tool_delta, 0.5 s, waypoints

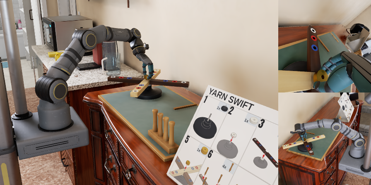R 35 452 1545, 1 100 0, 54 0 -84, 25, tips 13 20 104, 18 57 105, 3 58 105. Base. Camera 565, -1 33 94, 100 2 0

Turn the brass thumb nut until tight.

R499500499500500519486t500503500i500498500m500499500 B500500500
